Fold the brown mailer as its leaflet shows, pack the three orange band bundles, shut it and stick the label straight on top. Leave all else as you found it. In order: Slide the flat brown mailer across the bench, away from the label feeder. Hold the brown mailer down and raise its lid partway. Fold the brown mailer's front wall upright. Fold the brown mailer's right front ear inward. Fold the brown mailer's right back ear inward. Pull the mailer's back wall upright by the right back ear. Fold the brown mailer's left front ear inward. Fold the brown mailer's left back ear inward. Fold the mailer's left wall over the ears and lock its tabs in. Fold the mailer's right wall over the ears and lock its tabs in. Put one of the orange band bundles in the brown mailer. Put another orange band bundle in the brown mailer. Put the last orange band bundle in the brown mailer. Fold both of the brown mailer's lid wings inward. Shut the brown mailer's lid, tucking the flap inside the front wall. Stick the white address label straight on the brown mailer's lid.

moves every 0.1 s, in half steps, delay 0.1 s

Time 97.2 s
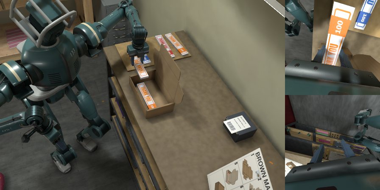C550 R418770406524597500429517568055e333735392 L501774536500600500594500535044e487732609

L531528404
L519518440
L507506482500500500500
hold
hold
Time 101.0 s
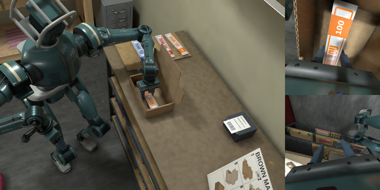C550 R418770406524597500429517568055e333735392 L516802502500600500593500537045e509750577

hold
hold
hold
hold
L500470500
L499440501
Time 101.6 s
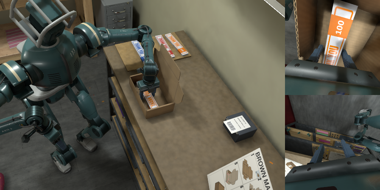C550 R418770406524597500429517568055e333735392 L516801502500600500593500537061e509750577

L497418506
L490412516501500501509
L479422538
L469440562500498500500
L465460581
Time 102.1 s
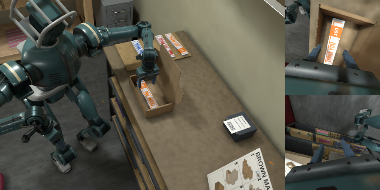C550 R418770406524597500429517568055e333735392 L513780508500600500593500538070e509744580

L464472591499498501500
L464478596
L464478596501498501500
L469480596501498501500
L475482599500498500500e392468581
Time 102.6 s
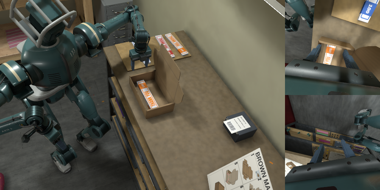C550 R418770406524597500429517568055e333735392 L503773534500600500592500539070e493735604

L484486602500498500500e384478571
L494488603500498500500e384486557
L510494603501498501500
L527498600501496501500
L546502593
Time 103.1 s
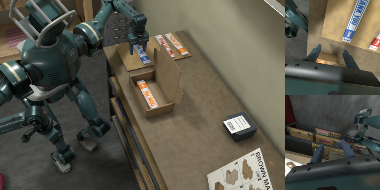C550 R418770406524597500429517568055e333735392 L502770562500600500591500541070e462729622

L560502585500498500500e477502506
L574504573e507502499
L582504565501498499500e531502491
L588504556
L591504550501498499500
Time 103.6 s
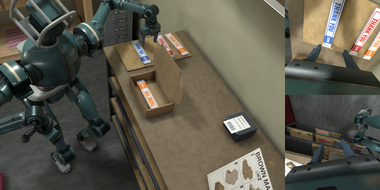C550 R418770406524597500429517568055e333735392 L521770582500600499590501543070e457729623

L594504548
L595504549501498499500
L595504549503496500500
L594504548
L594504548501498499500
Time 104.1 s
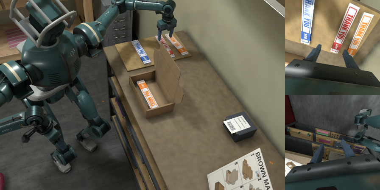C550 R418770406524597500429517568055e333736392 L546771596499600500589501545070e473729617

L594504548
L584504541
L575504535
L558504527
L533506510
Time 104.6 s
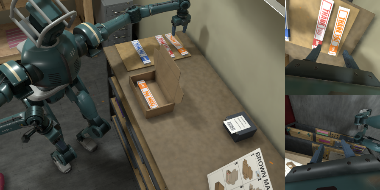C550 R418770406524597500429517568055e333736392 L568772609500600499589501546070e494735602

hold
hold
hold
hold
hold
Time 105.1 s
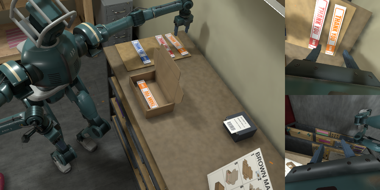C550 R418770406524597500429517568055e333736392 L571772610500600500589500546070e499736597

hold
L493528516500500500497
L486554531
L483566534
L489570523
L496572513
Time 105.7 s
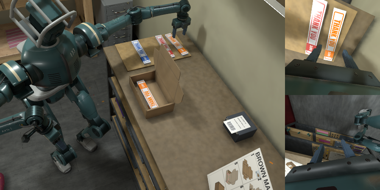C550 R418770406524597500429517568055e333736392 L568782614500600500589500546067e495736602

L499570507
L500558503
L500540500
L501520499
hold
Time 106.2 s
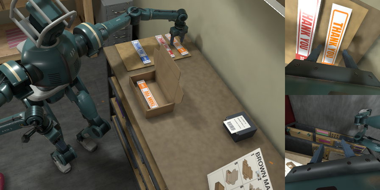C550 R418770406524597500429517568055e333736392 L568799616499600500589501546067e494737602

L500500500501500499500
L500498500501500499472
hold
hold
hold
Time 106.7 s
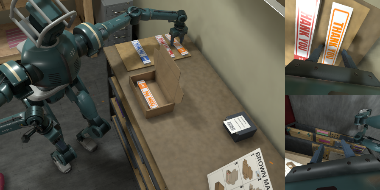C550 R418770406524597500429517568055e333736392 L568800616500600500589500546059e494737603

hold
hold
hold
L500500500500500500494
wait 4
L499478499
L499452499
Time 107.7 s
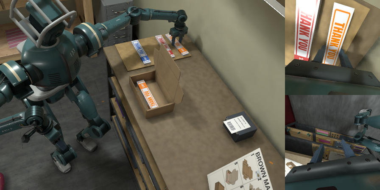C550 R418770406524597500429517568055e333736392 L568799616500600500589500546044e494737603

L494424497
L486410492499500501500
L460418480e459478536
L435438466
L416458459499502499500
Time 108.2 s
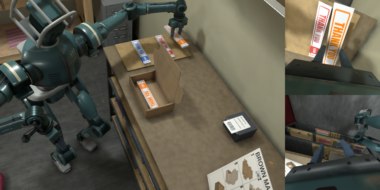C550 R419770406524597500429517568055e333735392 L562779613500600500589500546044e489733607

L409470455
L406476452499502501500
L406478452497502503500
L406480452497502503500
L406480452499502501500
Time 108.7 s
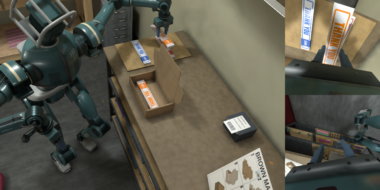C550 R418770406524597500429517568055e333735392 L537771601501600500590499544044e466724620

L406478452499504501500e434496516
L408478451
L411478448
L412478441499502501500
L419482431499504501500
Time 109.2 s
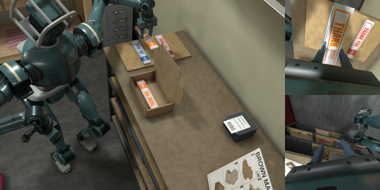C550 R418770406524597500429517568055e333736392 L512765588501600501591499542044e448722624

L432486421
L449492410497502503500e521498498
L464498400497504503500e557500494
L484510394
L499520393499502501500
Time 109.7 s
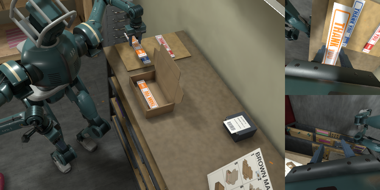C550 R418770406524597500429517568055e333735392 L497763565501600501592499540044e448721624

L514530395499502501500
L522538401499504501500
L529542405
L533544406
L536548409
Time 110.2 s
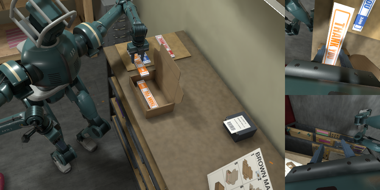C550 R418770406524597500429517568055e333735392 L502772539500600500593500538044e480725613

L533544418
L520528449
hold
hold
L500498500
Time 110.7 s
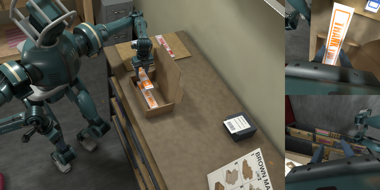C550 R418770406524597500429517568055e333735392 L507779525500600500593500538044e498739598

hold
hold
L513508470494500497500
L527518439487500493500
L531522426484502493500
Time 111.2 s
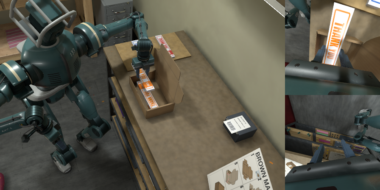C550 R418770406524597500429517568055e333735392 L509780520501600496593500538044e499740596

L529522428484500493500
L526528431486500494500e522530455
L527538436491500497500e521526453
L515538462509500503500
L504538487518500507500
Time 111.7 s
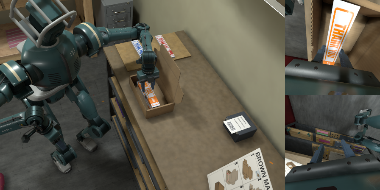C550 R418770406524597500429517568055e333735392 L516788502504599488593500538045e507750583

L499534501518500507500
L500532506514500506517
L500522503
hold
hold
